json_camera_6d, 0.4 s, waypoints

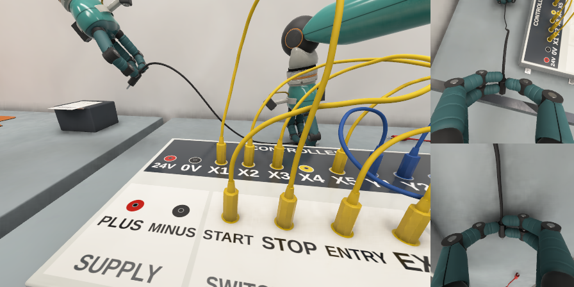R 216 3 448, 20 90 38, 1 -39 92, 5, tips 0 -13 130, 12 8 129, -12 11 131. L -158 -140 378, 55 76 34, 4 38 -92, 5, tips 0 13 130, 12 -8 130, -12 -11 131. Base. Head 0 23. Camera 982, 0 -92 -39
{"right": {"position": [0.216, 0.003, 0.448], "rotation": [-0.979, 0.183, 0.090, 0.012, -0.387, 0.922], "gripper": 0.005, "thumb": [0.000, -0.013, 0.130], "index": [0.012, 0.008, 0.129], "middle": [-0.012, 0.011, 0.131]}, "left": {"position": [-0.158, -0.140, 0.378], "rotation": [0.835, -0.521, -0.179, 0.042, 0.384, -0.922], "gripper": 0.005, "thumb": [0.000, 0.013, 0.130], "index": [0.012, -0.008, 0.130], "middle": [-0.012, -0.011, 0.131]}, "base": [0.000, 0.000, 0.000], "head": [0.001, 0.401]}

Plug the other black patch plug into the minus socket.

{"right": {"position": [0.207, -0.042, 0.429], "rotation": [-0.981, 0.169, 0.098, 0.025, -0.388, 0.921], "gripper": 0.000, "thumb": [0.000, 0.006, 0.116], "index": [0.012, -0.006, 0.121], "middle": [-0.012, -0.006, 0.121]}, "left": {"position": [-0.162, -0.145, 0.393], "rotation": [0.815, -0.567, -0.116, 0.133, 0.379, -0.916], "gripper": 0.000, "thumb": [0.000, -0.006, 0.116], "index": [0.012, 0.006, 0.121], "middle": [-0.012, 0.007, 0.121]}, "base": [0.000, 0.000, 0.000], "head": [0.001, 0.401]}
